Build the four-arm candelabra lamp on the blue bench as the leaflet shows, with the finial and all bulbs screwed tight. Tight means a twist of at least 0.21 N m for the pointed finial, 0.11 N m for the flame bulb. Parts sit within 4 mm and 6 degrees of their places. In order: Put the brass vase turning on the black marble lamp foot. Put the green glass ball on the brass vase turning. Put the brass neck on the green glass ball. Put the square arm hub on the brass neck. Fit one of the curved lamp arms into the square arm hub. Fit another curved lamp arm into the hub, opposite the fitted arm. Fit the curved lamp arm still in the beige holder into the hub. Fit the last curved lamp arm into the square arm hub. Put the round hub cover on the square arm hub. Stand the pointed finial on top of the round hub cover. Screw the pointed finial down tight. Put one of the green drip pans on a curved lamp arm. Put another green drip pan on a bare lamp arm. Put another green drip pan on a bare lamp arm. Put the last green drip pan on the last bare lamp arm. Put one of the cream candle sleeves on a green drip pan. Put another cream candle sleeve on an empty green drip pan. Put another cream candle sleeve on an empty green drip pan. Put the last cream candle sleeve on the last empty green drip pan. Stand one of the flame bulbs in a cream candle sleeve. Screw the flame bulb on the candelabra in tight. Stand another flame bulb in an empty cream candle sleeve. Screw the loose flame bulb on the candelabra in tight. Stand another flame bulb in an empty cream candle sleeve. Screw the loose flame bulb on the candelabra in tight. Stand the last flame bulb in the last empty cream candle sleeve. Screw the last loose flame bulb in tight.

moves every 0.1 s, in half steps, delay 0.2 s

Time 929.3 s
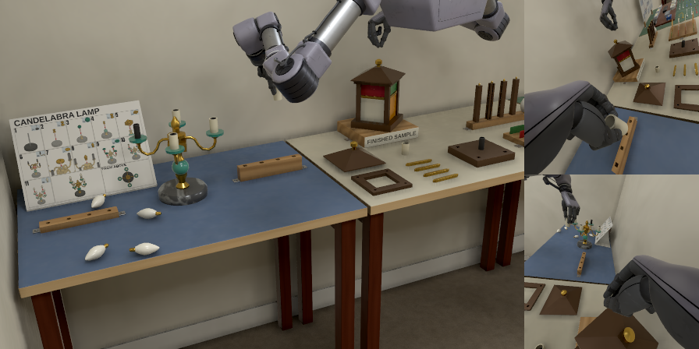C523 R604615798495594467400495500000t515541624i521552625m505549625r488541560l473539555e696599774 L508627704511599499461503408017t515470624i522436625m505439625r488457556l472460551e519595608

B497536479
B497542475
B496547472
B495553469
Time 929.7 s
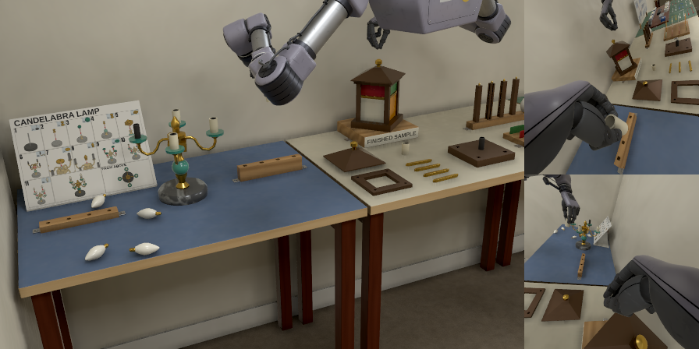C523 R601615789493594468400495506000t515541624i521552625m505549625r488541560l473539555e691599759 L501627700511599498456503410017t515470624i522436625m505439625r488457556l472460551e505595604

B495556467
B495562464
B495566461
B495568460
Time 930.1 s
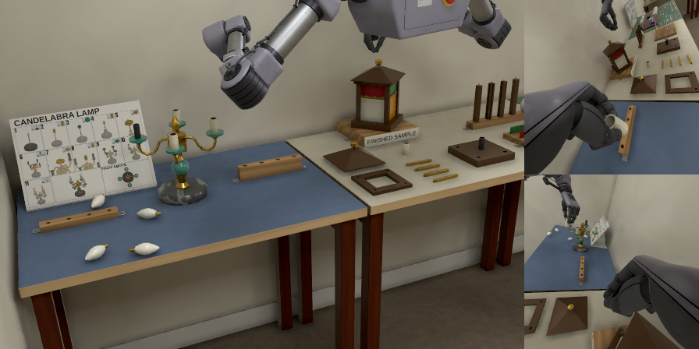C523 R595615774490594469401495515000t515541624i521552625m505549625r488541560l473539555e682599735 L487627696511599497448503415017t515470624i522436625m505439625r488457556l472460551e481595599

B495570459
B495573457
B495576455
B495577455
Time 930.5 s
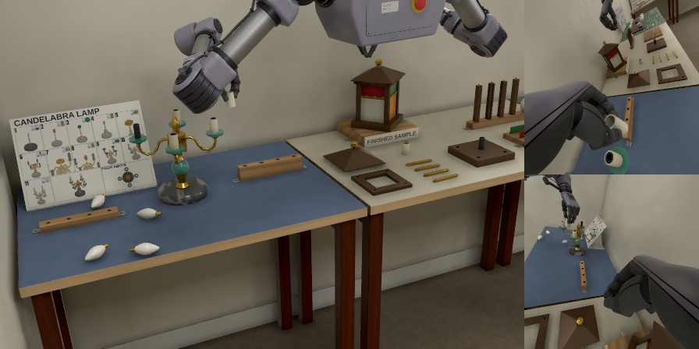C523 R586615756487594470404495527000t515541624i521552625m505549625r488541560l473539555e667599707 L469627691510599496438503421017t515470624i522436625m505439625r488457556l472460551e451595596

B494576456
B494575456
B495573456
B495571458
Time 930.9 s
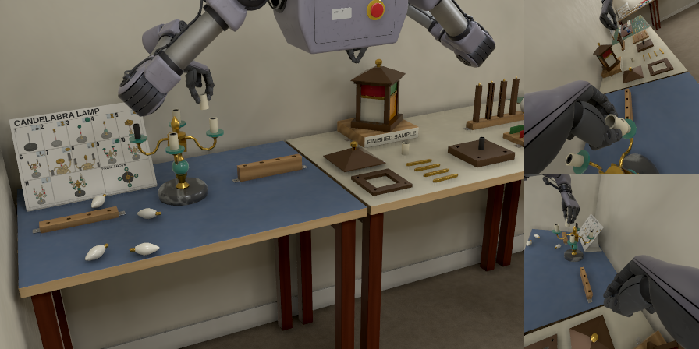C523 R572615738483594472408495539000t515541624i521552625m505549625r488541560l473539555e646599679 L448627688509599495429503430017t515470624i522436625m505439625r488457556l472460551e418595597

B495569459
B495565462
B495563463
B495558466
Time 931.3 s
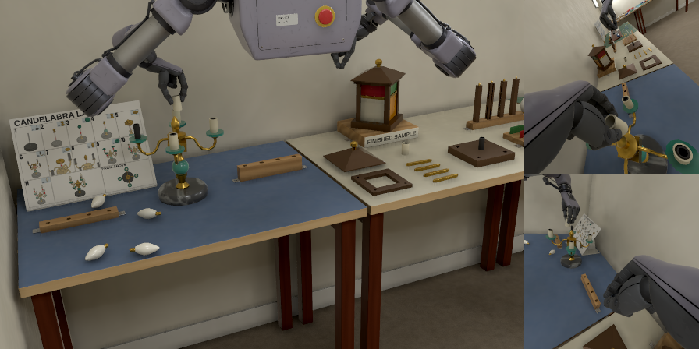C523 R558615723479594474414495550000t515541624i521552625m505549625r488541560l473539555e625599655 L429627689509599494421503439017t515470624i522436625m505439625r488457556l472460551e388595601

Lt504475491 B496553469
B496549471
B496543474
B496538477
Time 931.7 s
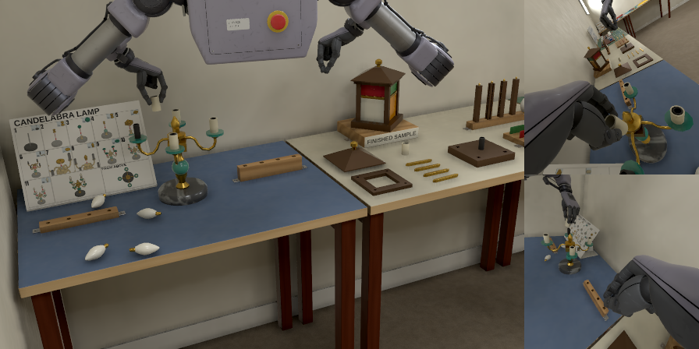C523 R545615712477594476419495558000t515541624i521552625m505549625r488541560l473539555e606599639 L413627691508599493415503447017t515470624i522436625m505439625r488457556l472460551e365595607

B497530482
B498525486
B499518490
B499512493
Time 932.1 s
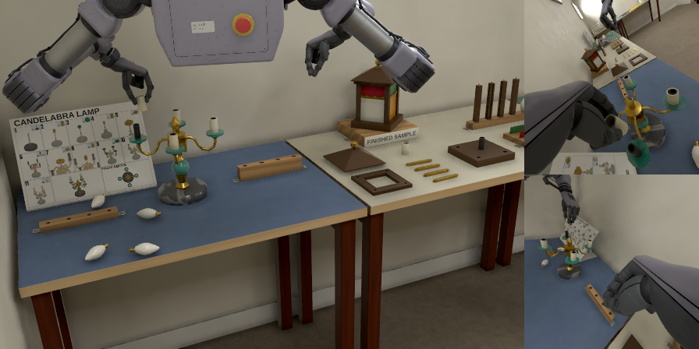C523 R537615706476594478423495563000t515541624i521552625m505549625r488541560l473539555e594599630 L404626693508599492412503453017t516470624i522436625m505439625r488457556l472460551e352595612

hold
hold
hold
hold
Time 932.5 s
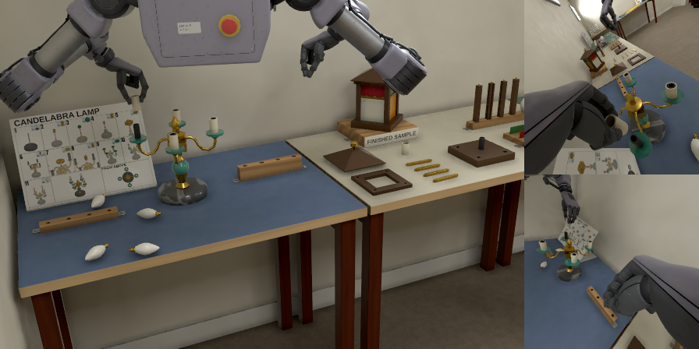C523 R535615704475594478424495564000t515541624i521552625m505549625r488541560l473539555e591599628 L401627693508599492411503454017t516470624i522436625m505439625r488457556l472460551e349595613

hold
L522480520
L535462541502502502500
L513462561504504502500
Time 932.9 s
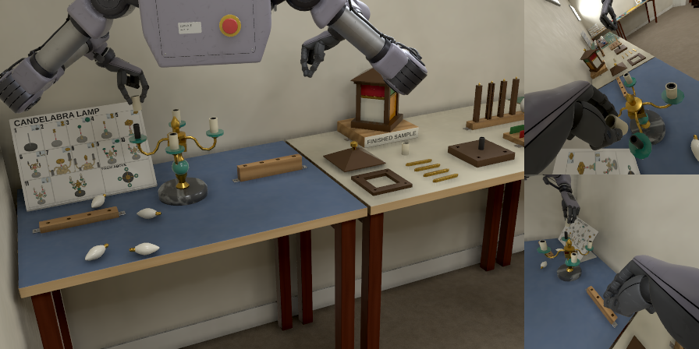C523 R535615704475594478424495564000t515541624i521552625m505549625r488541560l473539555e591599628 L401626694507599492411503454017t516470624i522436625m505439625r488457556l472460551e352598615

L475478562504506504500
L461512515504506506500
L473544458506508506500
L490558419509510507500
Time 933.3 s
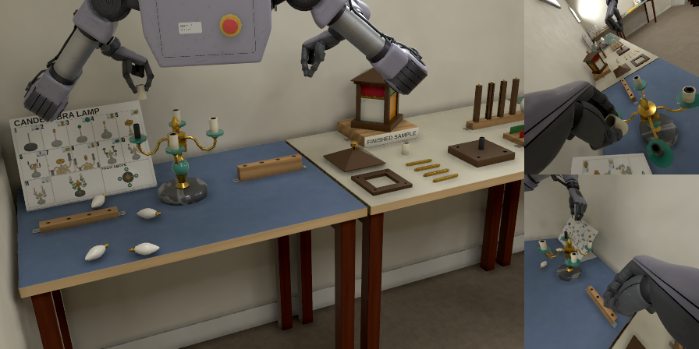C523 R535615705475594478424495564000t515541624i521552625m505549625r488541560l473539555e591599628 L401621705505600495410503457017t516470624i522436625m505439625r488457556l472460551e359604626

L502550418509510507500
L508530447506508504500
hold
hold
